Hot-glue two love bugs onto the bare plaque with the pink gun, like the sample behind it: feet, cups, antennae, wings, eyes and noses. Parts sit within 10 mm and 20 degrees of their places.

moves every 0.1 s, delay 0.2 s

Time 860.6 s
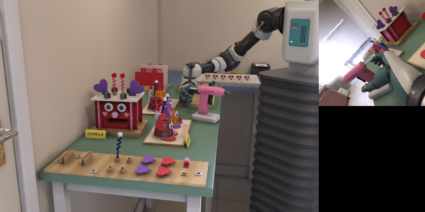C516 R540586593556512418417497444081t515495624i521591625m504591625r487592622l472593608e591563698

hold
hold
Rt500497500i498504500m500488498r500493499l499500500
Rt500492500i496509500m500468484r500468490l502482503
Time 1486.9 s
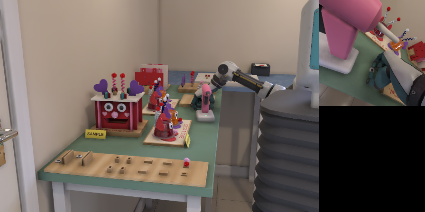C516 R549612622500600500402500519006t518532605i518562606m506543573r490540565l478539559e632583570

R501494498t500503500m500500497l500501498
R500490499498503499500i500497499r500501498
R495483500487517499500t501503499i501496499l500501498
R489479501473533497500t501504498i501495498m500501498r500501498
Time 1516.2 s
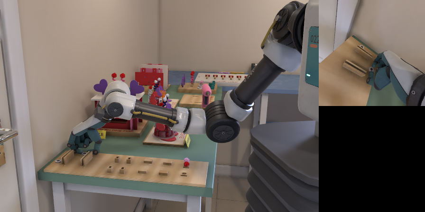C516 R443610495500600500402500519004t518534605i518562606m506543571r490540563l479539557e545577483

R501496499i500497500m500500497r500501498l500500498
R501491499t500502499l500501498
R501483499t500503499m500501500l500501499
R500477499t500504499i500497499r500501499
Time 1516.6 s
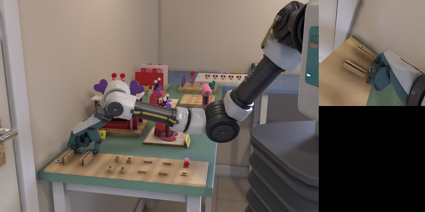C516 R443609495500600500402500519004t518533605i518562607m506543567r490540560l479540555e545577483

R501481499i500496499m500501499
Rt501505498i501495498r500501498l500500499
Rt501506497i501494497m500500498l500501498
Rm500500498r499501498
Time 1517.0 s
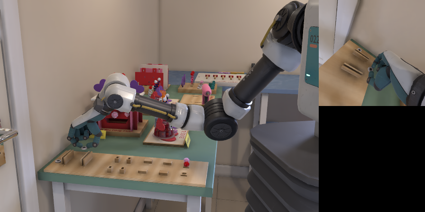C516 R443603495500600500402500519004t518534606i518561607m506544567r490541559l478541554e544576484

Rm500500498
R504492497500499499500t500504498i501496498r500501499l500500499
R509481494499497496500t499502499i500497499l501500500
R516467490497493493500m500500502r500500501l501499501
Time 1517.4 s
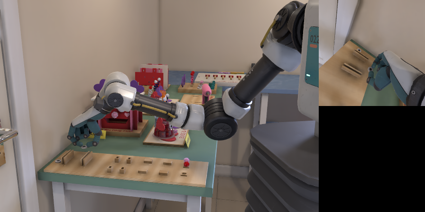C516 R443603495501600500402501519004t518534606i518561607m506545564r490542557l478542552e544576485

R521455485496489491500r500499502l501499502
R524448479497486492500t501503499
R522445474498484495500t501504498i501496498
R518444469499482499500t501505498m500500499r500501499l500501499
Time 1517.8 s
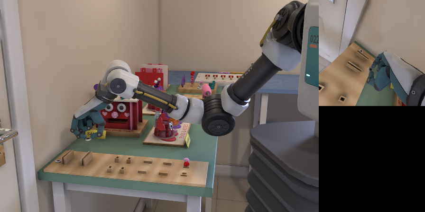C516 R449591491509600497401510509004t517534606i518561608m506545565r490542558l479541553e542572490

R512442466500480503500m500500498r500501498
R507444466500480508500t500506497i501495497l500501498
R504447468500482511500i501494497r500500498
R503456473500484511500m500500499
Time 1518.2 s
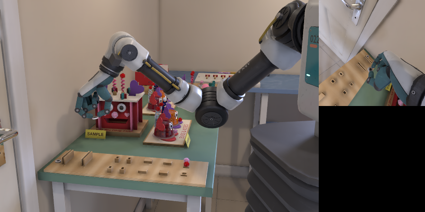C516 R455570480510600499401509486004t518534606i518561608m506545564r490543557l478542552e537568491

R503466480500487510500
R502479488500491507500
hold
R501496498
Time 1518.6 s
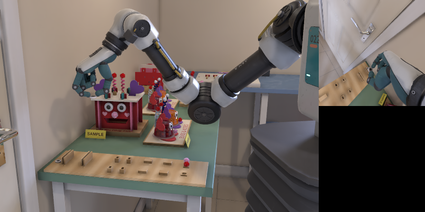C516 R456556471497600500405497468004t518534606i518561607m506545563r490543556l478542551e534566490

hold
hold
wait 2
B499496497
B497490493
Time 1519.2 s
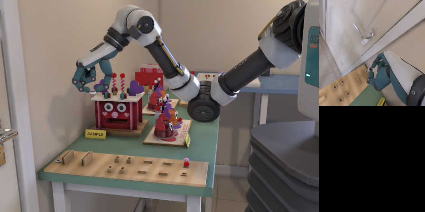C516 R456554470494600500407494465004t518534606i518561607m506545563r490543556l478542551e534565491

R501499500 B494482487
R502499503500500500500 B491476483
R502499502 B488469478
B487464474
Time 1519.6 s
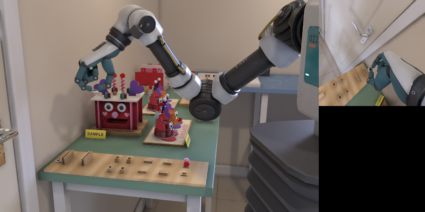C516 R457554475494600500406495467004t518534606i518561607m506545563r490543556l478542551e536565497

B485460471
B485458470
B484457469
B484457468
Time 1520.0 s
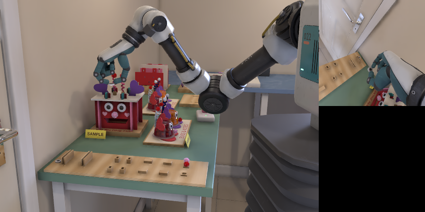C516 R466554500494600500404495473004t518534606i518561607m506545563r490543556l478542551e546565515

B484458469
B485460471
B487464474
B489470478
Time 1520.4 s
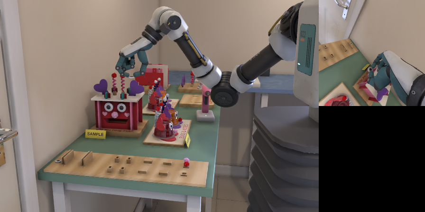C516 R479554530494600501402495482004t518534606i518561607m506545563r490543556l478542551e559565536

B491476483
B494483488
B497490493
B499495496
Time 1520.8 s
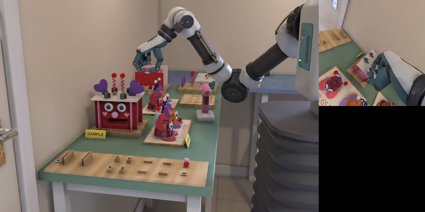C516 R490554550494600501401494488004t517534606i518561607m506545563r490543556l478542551e570565551

B500493495
B500484489
B500474482
B499465475
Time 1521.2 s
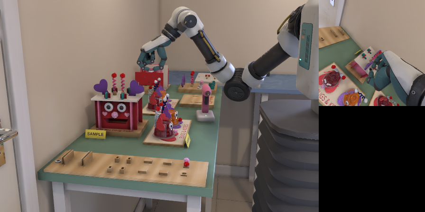C516 R493554555494600502401495490004t518534606i518561607m506545563r490543556l478542551e573565555

B499458471
B498453467
B498450465
B498450464
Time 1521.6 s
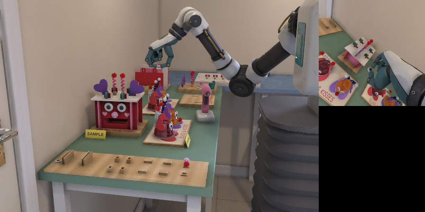C516 R501554576495600502400495497004t518534606i518561607m506545563r490543556l478542551e582565571

B499451465
B499454467
B499457470
B499464474
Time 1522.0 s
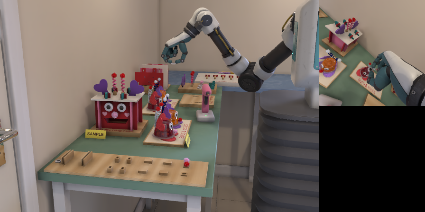C516 R516554606495600502400495507004t517534606i518561607m506545563r490543556l478542551e596565593

B499472480
B499481486
B500490493
hold
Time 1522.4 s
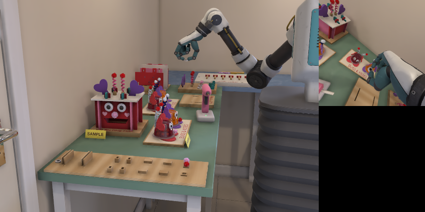C516 R530555628495600502401494514004t517534606i518561607m506545563r490543556l478542551e608565608

hold
hold
hold
hold
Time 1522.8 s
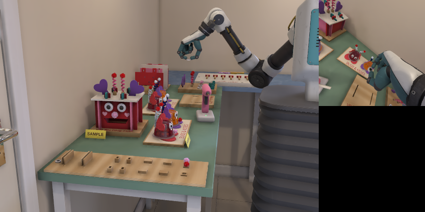C516 R532554630495600503401495515004t517534606i518561607m506545563r490543556l478542551e610565611

hold
hold
hold
Rt500506498i501493496
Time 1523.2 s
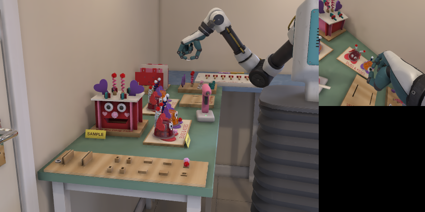C516 R532554632495600503401495515004t517534606i518561607m506545563r490543556l478542551e611565611

hold
hold
R502509497500499500500
R504524495500497499500i501495497
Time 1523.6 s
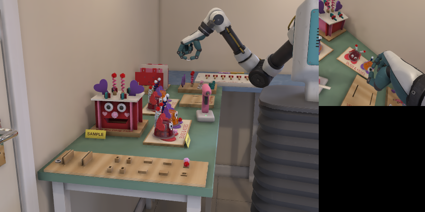C516 R532554631495600503401495515004t517533607i518560607m506545563r490543556l478542551e610565611

R506544493499494498500t501504498i501497498
R508557491499492498500i500498499m500500501r500500501l500499501
R509566490499491498500m500500502r500500502l500499502
R509568490500491498500m500500503
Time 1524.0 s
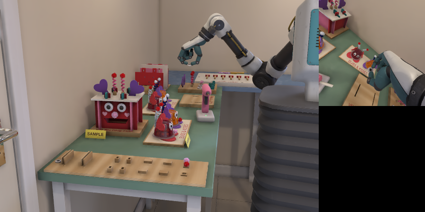C516 R533563630496600502401496512004t517533607i518560607m506545563r490543556l478542551e616568610

R509567490499491499500r500499502
R508567489499491498500
R507557492500493499500
R504546494
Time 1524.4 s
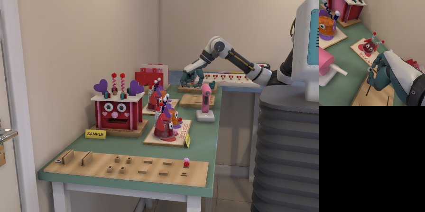C516 R537592626499600500400499498004t518533607i518560607m506545566r490542559l478541553e630577602

R502532497500499500500
R500521498
R500510499
hold
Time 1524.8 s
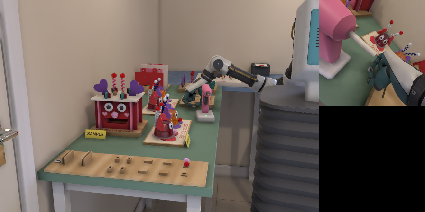C516 R539608625500600500400500493004t518533607i518560607m506545566r490541559l478541553e632581597

hold
hold
hold
hold
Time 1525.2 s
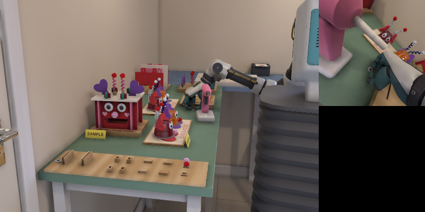C516 R539611625500600500400500494004t518534607i518561607m506545566r490541559l478541553e633582595

R499498499
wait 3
Rt500502499i500498499l500500501
Rt500501500i500499500l500500501
Rt500498500i500502500l500500499
Rt500496501i500504500l500500499
Rt499492500i499507500m500500501r500500501l501500500
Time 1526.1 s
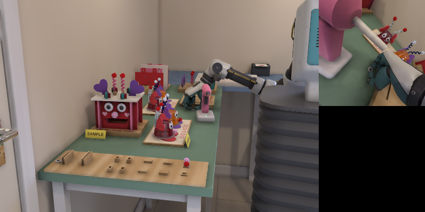C516 R538611625500600500400500494004t518533607i518561607m506545566r490541559l478541554e632582595

Rt500494500m500499504r500500502l501499504
Rt500496499m500499505r500500503
Rm500500505r499500503l500500503
R500494499i500501501m500500504r499500503l500500502
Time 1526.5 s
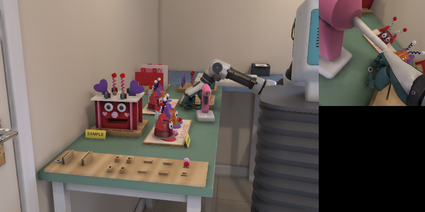C516 R538611625500600500400500494014t517527607i517567607m506544567r490541560l479540554e632582595

R500482499m500500503r500500502l500500502
R500470499r500500502
R500466499
R500471499r500499501l500499501
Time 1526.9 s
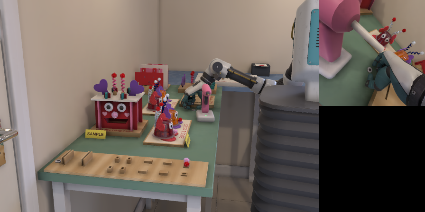C516 R538609625500600500400500494015t517526606i517568608m506544573r490541564l478540558e632581596

R500482499r500499501
R500492499
Rl501500500
hold
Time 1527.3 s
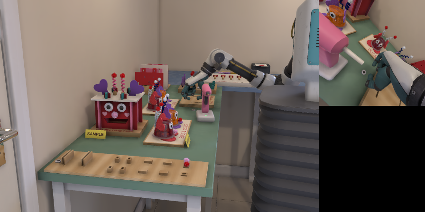C516 R538598625500600500400500494015t517526606i517568608m506544574r490540565l478539559e631578601

hold
Rt500499502i499502503m500500502r500500501
Rt500492511i499511512m499501516r500497507l500499503
Rt500479517i501525517m498519539r499505532l501497517
Rt501470514i504531511m498543546r497535552l498515542
Rt500472506i504520504m499553532r498559545l493550544
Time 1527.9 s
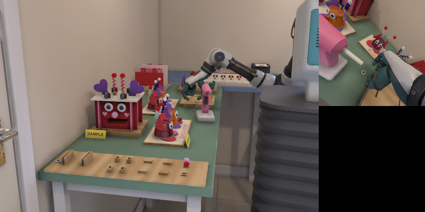C516 R538598625500600500400500494024t518521614i516577618m506543585r490538571l479538562e631578601

Rt498484500i503511499m500539511r499555521l493562523
Rt497492498m500523500l494546501
Rt498497499m500511499r500514498l499521493
Rm500506500r500508499l500508496
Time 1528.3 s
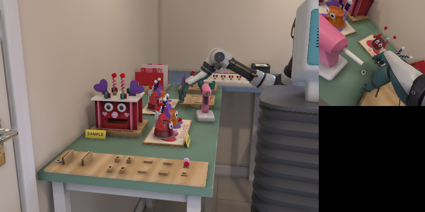C516 R538598625500600500400500494096t517490624i520605625m504598626r488596623l473590608e631578601

Rl501504498
hold
hold
R502497497495501501500
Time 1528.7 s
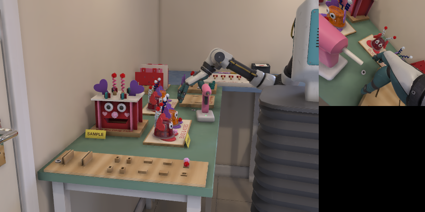C516 R538598625500600500400500494096t515487623i521606624m504606625r488607621l472604602e631578601

R504495494487503503500
R508492491477505505500
R511490487469507506500
R512490485465508506500
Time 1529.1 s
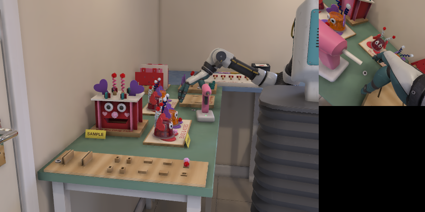C516 R539598623498599490400497496096t515487623i521606624m504606625r488607621l472604602e634576603

R512490484464509506500
R510492486468508506500
R508493489474507505500
R507495490477506505500
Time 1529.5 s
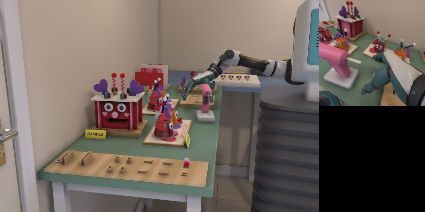C516 R543594616487585449401491509096t515487623i521606624m504606625r488607621l472604602e648563615

R508495488475506505500
R509494485470507506500
R511493483466508506500
R511493481464508507500
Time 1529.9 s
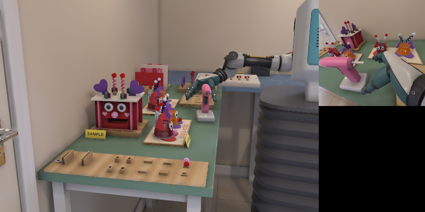C516 R546592612477563426403489521096t515487623i521606624m504606625r488607621l472604602e656554620

R511493481465508506500
R508494484471507506500
R506495488479505504500
R503497493487503503500
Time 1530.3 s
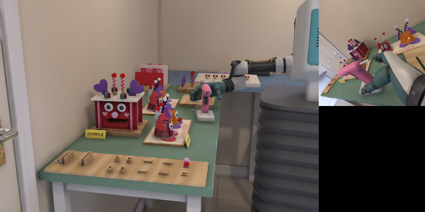C516 R550588604463519409407495536096t515487623i521606624m504606625r488607621l472604602e662553619

hold
hold
hold
R494501486t500510502i500493501m500492500r500491500l500494503
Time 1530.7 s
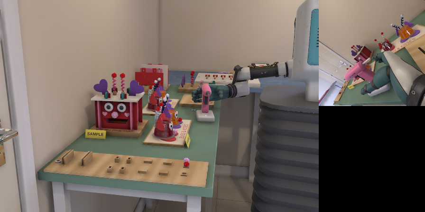C516 R551587602460507408408496539096t515487623i521606624m504606625r488607621l472604602e663555617

R489504474500501500500i500488501m500488500r500488500l500491505
R485505464t500509501i500489500m500488500r500489500
R485505463t500505500i500497499m500495500l500498501
R485503465t500504500i500499499m500497500l500498501
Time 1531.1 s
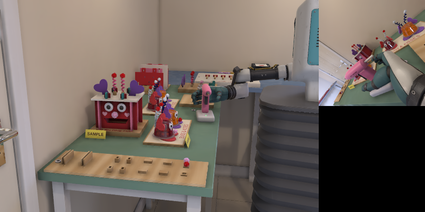C516 R548588597460507409408497540085t515496625i520595627m504597625r488597622l472597606e662558614

R486501470i500498500r500499500
R489500478t500510501i500493501m500496500
R492500485t500501500i501500500m499500500
R496499492m500501500
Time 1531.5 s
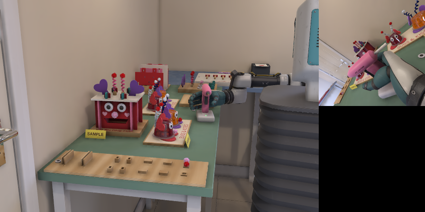C516 R543589584460507409408497540076t515501625i521592625m504592625r488593622l472594607e662569604

hold
Ri500501500
hold
hold
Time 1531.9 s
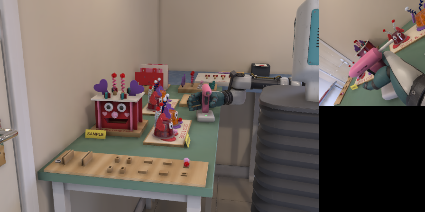C516 R542590582460507409408496540075t515502625i521592625m504592625r488593622l472594607e661573600

hold
hold
R499500498
R499501498
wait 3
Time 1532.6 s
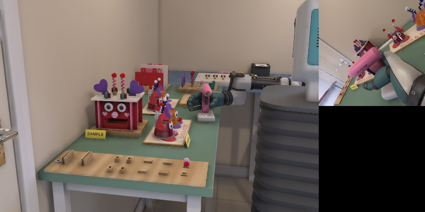C516 R542590582460507409408497540075t515502625i521592626m504592625r488593622l472594607e661573600

Rt501505500i500493500m500493500r500493500l500496501
Ri500482500m500486501r499484500l496494502
Ri502492503m498492504r496489502l497483504
Rt500501500i502492502m499492503r498483498l498483503
Ri501492501m499490501r500483497l499483502
Ri499487500m500487500r502483496l501484500
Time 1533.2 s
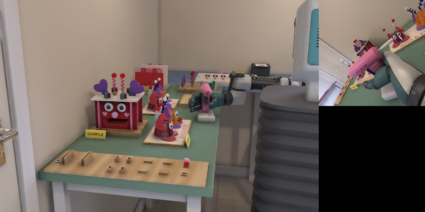C516 R542590582460507409408497540060t516507625i522581628m503582628r485580623l469581611e661573600

Ri499488500m500487499r502484494l502484499
Ri499488499m501487498r502485493l504485498
Ri499486497m501487497r502486492l506486496
Rm501490498r502487491l508487495
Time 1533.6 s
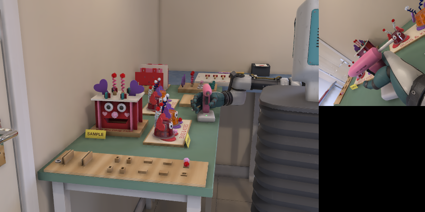C516 R542590582460507409408497540045t516507625i522566628m503567628r487557616l470560611e661573600

Rr502488490l508488494
Rr502488489l506488493
Rr501490489l505488492
Rt502513500i499492496m501488493r501491489l501500498
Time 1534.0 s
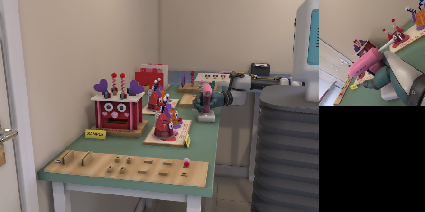C516 R542590582460507409408496540033t516507625i521555625m504555626r489542606l478545606e661573600

Rm501488492r501492488l503495495
Ri500493496m500490493r501493487l504494493
Ri500495496m500495494r501494488l504493493
Rt500502500m500497495r500497490l504496494
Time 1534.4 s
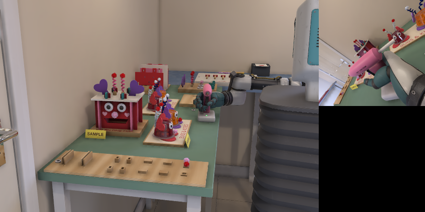C516 R542590582460507409408496540016t517516625i520548622m505545620r491529592l480537600e661573600

Rt499499500i499496496m500497495r500499493l504497493
Rt498497501i500496496m500498495r500501494l505497493
Rt497498501i500496496m500498495r500501494l504497493
Ri500497496m500498495r500501494l504497493
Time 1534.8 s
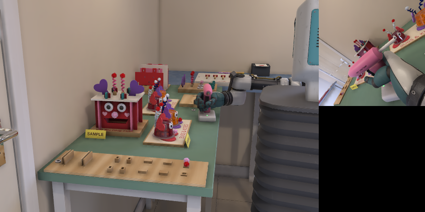C516 R542590582460507409408496540007t518519625i520542617m505540613r492524579l482529592e660574599

Rt498498501i499497496m500498495r500501494l503497493
hold
hold
hold
